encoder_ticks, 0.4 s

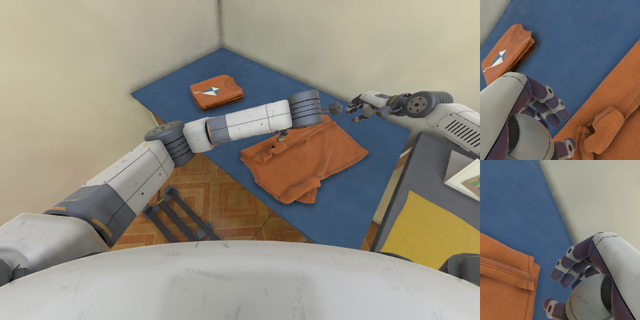R joints 59 73 -67 86 90 -31 -10, 628 -444 103, 24 7 -97, 93 27 25, 21, tips 15 29 124, 21 65 125, 4 65 125, -13 65 122, -27 67 110. L joints 66 -6 -74 89 26 -109 88, 514 -132 117, -1 0 -100, -98 -20 1, 21, tips 15 -29 125, 21 -65 125, 4 -65 126, -13 -65 122, -28 -67 109. Torso joints 644. Base. Head 0 57. Camera 120 0 562, 54 0 -84, 0 -100 0
2718,2878,1284,3023,3068,1696,1938,21,15,29,124,21,65,125,4,65,125,-13,65,122,-27,67,110,2797,1980,1201,3058,2345,813,3046,21,15,-29,125,21,-65,125,4,-65,126,-13,-65,122,-28,-67,109,644,0,0,2048,2049,2699

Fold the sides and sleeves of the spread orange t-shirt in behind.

2716,2878,1283,3021,3069,1699,1936,21,15,28,125,21,65,125,4,65,125,-12,65,122,-27,68,110,2812,2001,1166,3050,2371,843,3079,27,15,-26,125,21,-68,126,4,-68,126,-13,-68,122,-28,-71,109,646,0,0,2048,2049,2698
